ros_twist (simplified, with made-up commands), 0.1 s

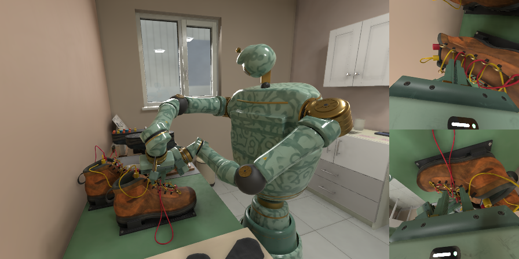R 542 -85 954, -9 -42 -90, 98 -20 -1, 27. L 520 -154 941, 91 -11 -41, -39 13 -91, 4. Base. Camera 710 511 1280, -47 -85 -22, -87 49 -3

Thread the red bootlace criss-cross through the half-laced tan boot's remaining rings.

right_twist: {linear: {x: 0.056, y: -0.007, z: 0.028}, angular: {x: 0.00, y: 0.00, z: 0.00}}
right_gripper: {position: 0.028}
left_twist: {linear: {x: 0.041, y: -0.013, z: -0.009}, angular: {x: 0.00, y: 0.00, z: 0.19}}
left_gripper: {position: 0.000}
cmd_vel: {linear: {x: 0.000, y: 0.000}, angular: {z: 0.00}}
